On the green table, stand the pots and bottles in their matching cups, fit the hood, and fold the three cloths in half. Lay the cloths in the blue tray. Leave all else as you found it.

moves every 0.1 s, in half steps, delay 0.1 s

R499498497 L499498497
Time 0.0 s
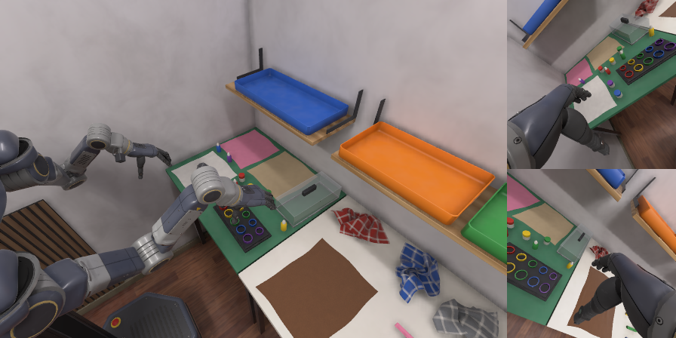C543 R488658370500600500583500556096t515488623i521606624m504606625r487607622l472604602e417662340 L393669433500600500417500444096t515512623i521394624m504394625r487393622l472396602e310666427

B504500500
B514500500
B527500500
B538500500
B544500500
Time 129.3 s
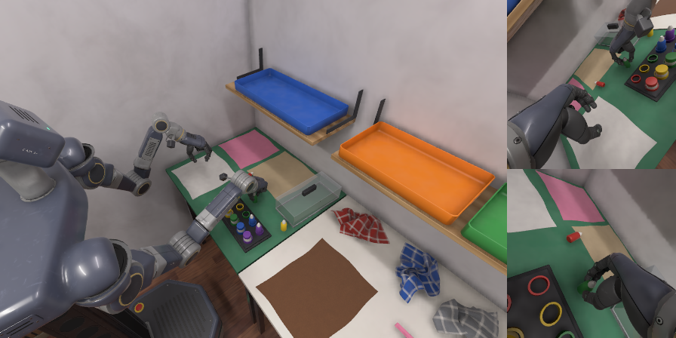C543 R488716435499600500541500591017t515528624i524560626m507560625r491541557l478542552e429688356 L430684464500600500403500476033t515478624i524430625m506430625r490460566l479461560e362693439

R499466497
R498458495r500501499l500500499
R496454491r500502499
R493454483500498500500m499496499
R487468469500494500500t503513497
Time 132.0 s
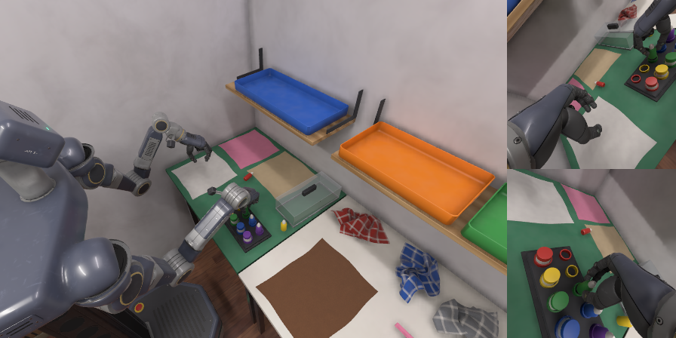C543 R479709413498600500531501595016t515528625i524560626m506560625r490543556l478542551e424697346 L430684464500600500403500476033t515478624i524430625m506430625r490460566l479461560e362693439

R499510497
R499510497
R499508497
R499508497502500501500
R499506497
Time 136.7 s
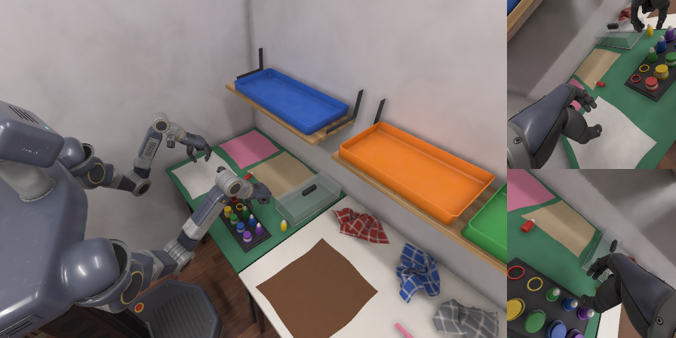C543 R492697408499600500582501557040t515519625i524574625m506575625r490540566l479539560e424692353 L430684464500600500403500476033t515478624i524430625m506430625r490460566l479461560e362693439

R519500489500528500500
R517500488500528500500
R517498488501528498500
R519498489499528497500
R519498489498528499500
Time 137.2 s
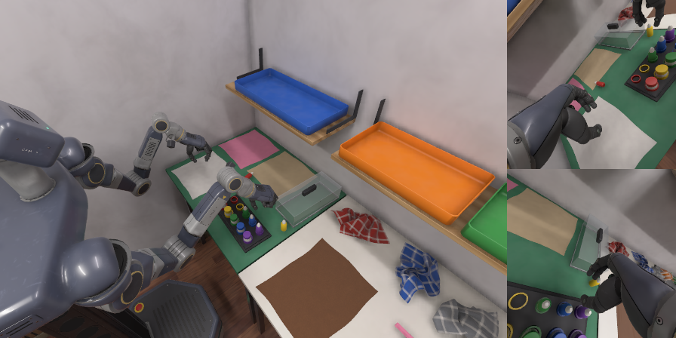C543 R497697406499600501595501532040t515519625i524574625m506575625r490540566l479539560e425690355 L430684464500600500403500476033t515478624i524430625m506430625r490460566l479461560e362693439

R519500489500528500500
R519500489500528500500
R519500489500528500500
R519498489500528500500
R519498489500528500500
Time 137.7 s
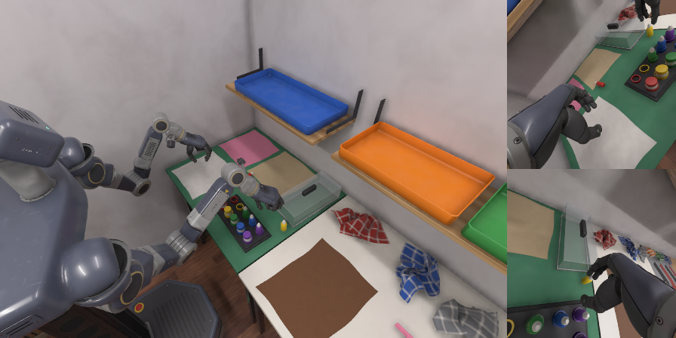C543 R502697404499600501600501506040t515519625i524574625m506575625r490540566l479539560e426687358 L430684464500600500403500476033t515478624i524430625m506430625r490460566l479461560e362693439

R517498488498528499500
R517498488498528499500
R519500489500528500500e509480518
R519498489500528500500
R519498489500528500500
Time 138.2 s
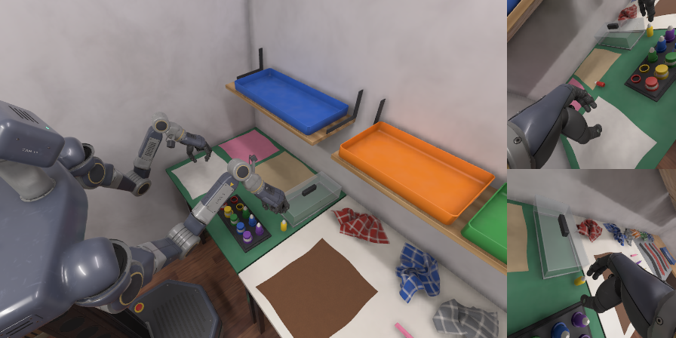C543 R508697401499600500598501478040t515519625i524574625m506575625r490540566l479539560e429683362 L430685464500600500403500476033t515478624i524430625m506430625r490460566l479461560e362693439

R519500489501528498500
R516500490501528498500
R516498490500526500500
R516498490500524500500
R513500491498522499500
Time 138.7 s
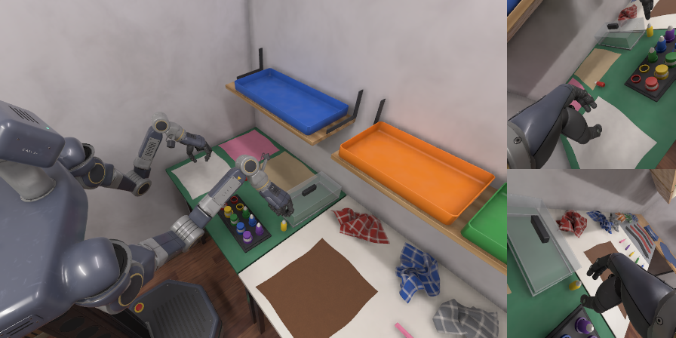C543 R513697399500600501588500453040t515519625i524574625m506575625r490540566l479539560e433677365 L430684464500600500403500476033t515478624i524430625m506430625r490460566l479461560e362693439

R512500490500518500500
R511500492500516500500
R510504494500514500500
R507506495500510500500
R504508496500508500500
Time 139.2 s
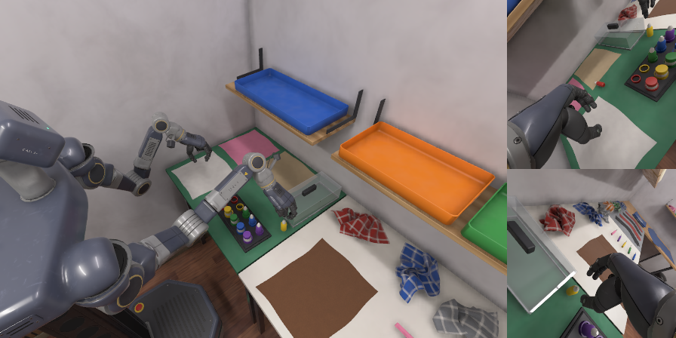C543 R516697398500600500579500439040t515519625i524574625m506575625r490540566l479539560e437673367 L430684464500600500403500476033t515478624i524430625m506430625r490460566l479461560e362693439

R502510496
R499508497
R499504497
R499502497
hold
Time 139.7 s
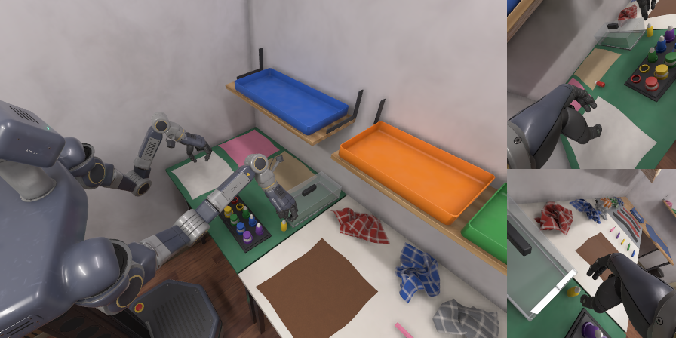C543 R517700397500600500577500436040t515519625i524574625m506575625r490540566l479539560e438673367 L430684464500600500403500476033t515478624i524430625m506430625r490460566l479461560e362693439

hold
hold
R499502497
R499506497
R499514497
R499518497
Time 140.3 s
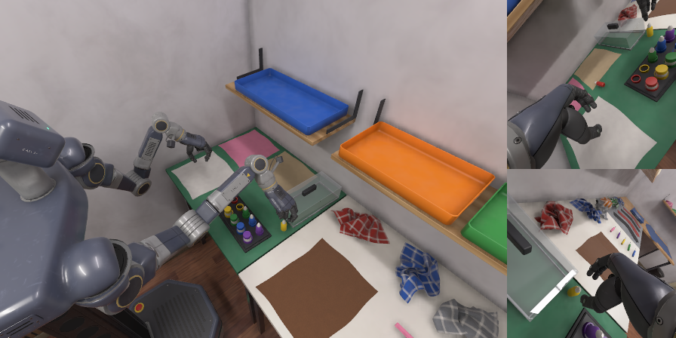C543 R517701397500600500577500436040t515519625i524574625m506575625r490540566l479539560e438673366 L430684464500600500403500476033t515478624i524430625m506430625r490460566l479461560e362693439

R499522497
R497526496
R497526496
R499524497
R499526497
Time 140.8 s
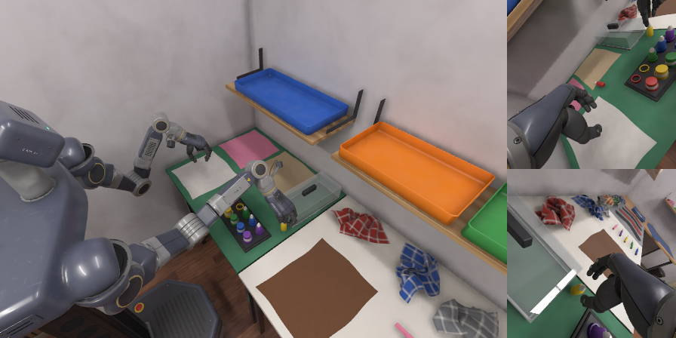C543 R517707397500600500577500436040t515519625i524574625m506575625r490540566l479539560e437676365 L430684464500600500403500476033t515478624i524430625m506430625r490460566l479461560e362693439

R499526497
R499524497
R499522497
R497518496
R500514496
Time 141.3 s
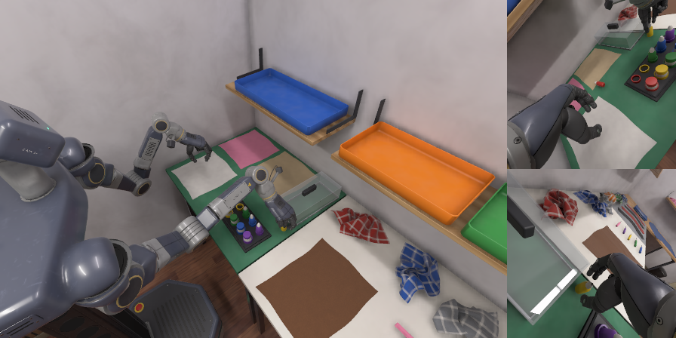C543 R517714397500600500577500436040t515519625i524574625m506575625r490540566l479539560e437678363 L430684464500600500403500476033t515478624i524430625m506430625r490460566l479461560e362693439

R499510497
R499508497
hold
hold
hold
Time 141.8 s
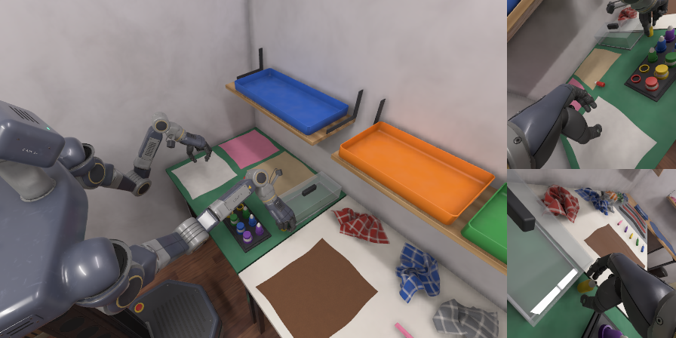C543 R517717397500600500577500436040t515519625i524574625m506575625r490540566l479539560e437679363 L430684464500600500403500476033t515478624i524430625m506430625r490460566l479461560e362693439

Rt500507500i500495500m500495500
hold
Rt500506500i500495500m500495500
Rt500505500i500495500m500495500
Rt500505500i500495500m500495500
Rt500505500i500494500m500495500
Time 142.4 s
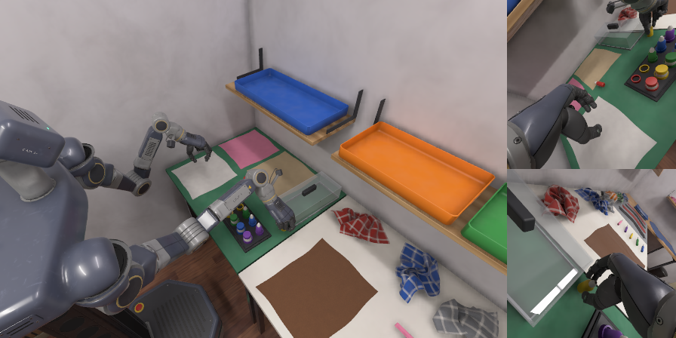C543 R517717397500600500577500436026t515527625i524568626m506568625r490540566l479539560e437679363 L430684464500600500403500476033t515478624i524430625m506430625r490460566l479461560e362693439

Rt500505500i500494500m500495500
Rt500500499i500499500m500495500
Rt500503499i500497499m500499499
Rt501508498i499496499m500499499r500500499l500500499
Rt501512497i499495498m500498498r500500497l500500497
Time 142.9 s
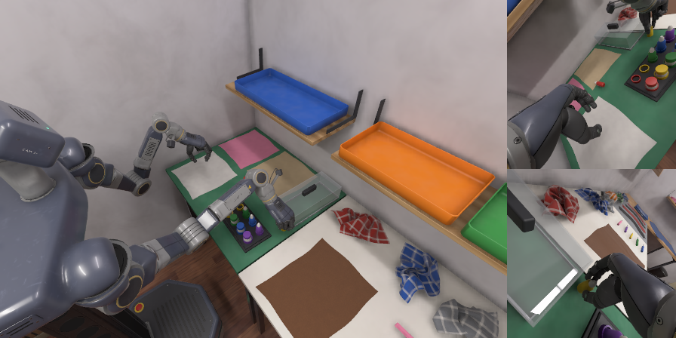C543 R517717397500600500577500436019t515529625i524563626m506562626r490540566l479539560e437679363 L430684464500600500403500476033t515478624i524430625m506430625r490460566l479461560e362693439

Rm500497499
Rt501509498m500496499r500500497l501500497
Ri499494499r500500497
Rt501509498l501501498
Rr500500497l500500498
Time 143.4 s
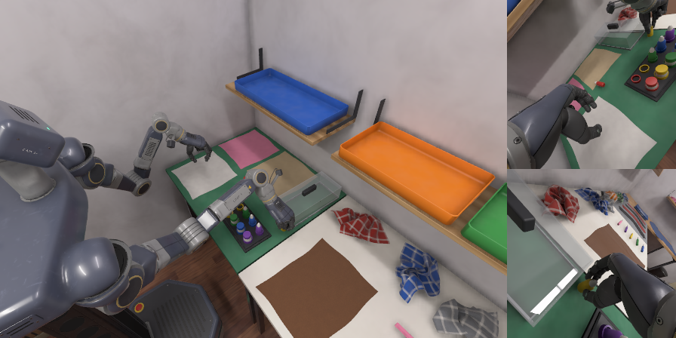C543 R517717397500600500577500436017t515531624i524563625m506563625r490540562l479539556e437679363 L430684464500600500403500476033t515478624i524430625m506430625r490460566l479461560e362693439

Rt501510497i499494498m500496498l500500498
R499496497r500501497l500500498
R499492497t501511497l500501498
R499486497
R499478497r499501499l500501499
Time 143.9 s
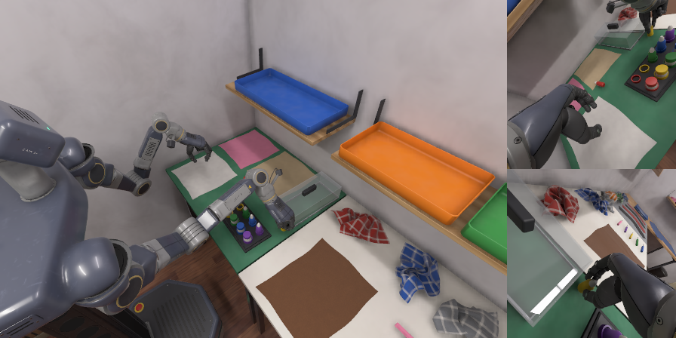C543 R517717397500600500577500436017t515531624i524563626m506563625r490541558l479540553e437678363 L430684464500600500403500476033t515478624i524430625m506430625r490460566l479461560e362693439

R499470497i499493498r499501499l500501499
R499462497
R499454497t502512497m500495498r500501499l500501499
R501446498e503476517
R498442499
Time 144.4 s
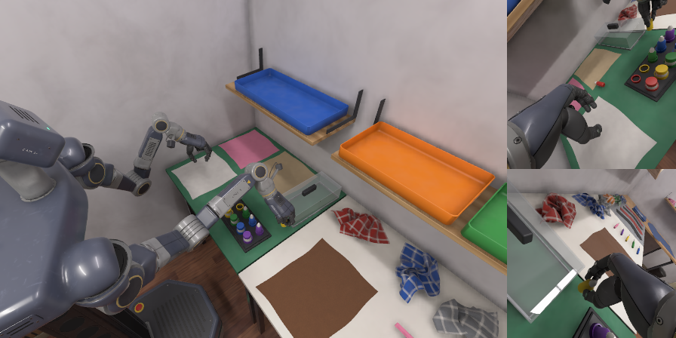C543 R517708397500600500577500436017t515531624i524563626m506563625r490542556l478542551e437676364 L430684464500600500403500476033t515478624i524430625m506430625r490460566l479461560e362693439

R496440500500498500500
R490452502500490500500
R483470507500478500500
R478486509500472500500
R475494510500470500500
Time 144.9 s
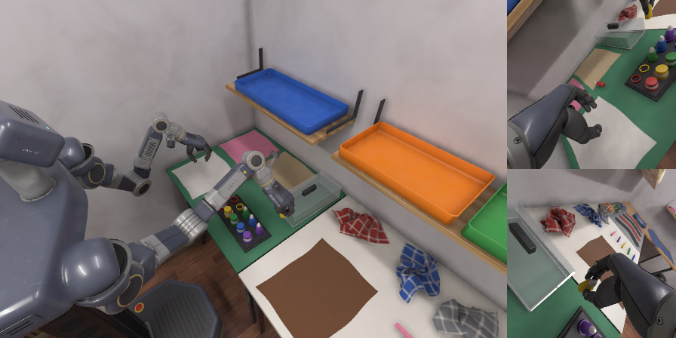C543 R515695398500600500582500443017t515531624i524563626m506563625r490543556l478542551e436673367 L430685464500600500403500476033t515478624i524430625m506430625r490460566l479461560e362693439

R474500512500468500500
R474500512500468500500
R474498512502470501500
R473498513502468501500
R476500512500468500500
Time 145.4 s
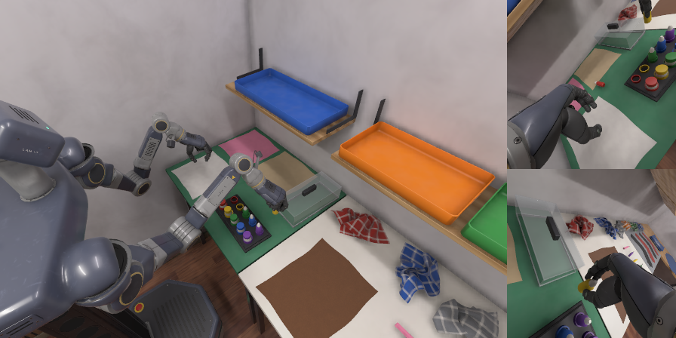C543 R508694402500600500595500469017t515531624i524563626m506563625r490543556l478542551e430680364 L430684464500600500403500476033t515478624i524430625m506430625r490460566l479461560e362693439

R474500512500470500500
R474498512502470501500
R474498512502468501500
R474500512500468500500
R476500512500470500500
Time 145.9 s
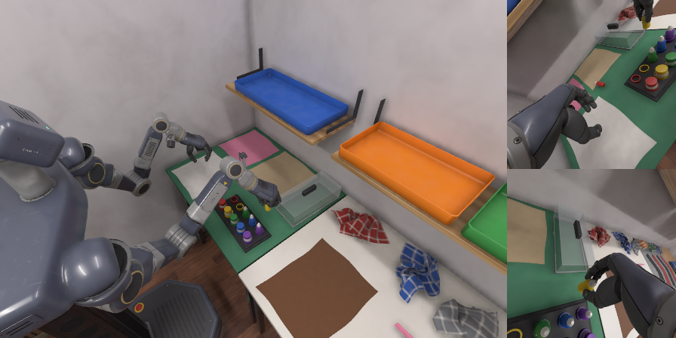C543 R501694406500600500600500499017t515531624i524563626m506563625r490543556l478542551e426685361 L430684464500600500403500476033t515478624i524430625m506430625r490460566l479461560e362693439

R477500511500470500500
R475498510502468501500
R474498512502468501500
R474498512500470500500e489508495
R474498512501470498500e489506495
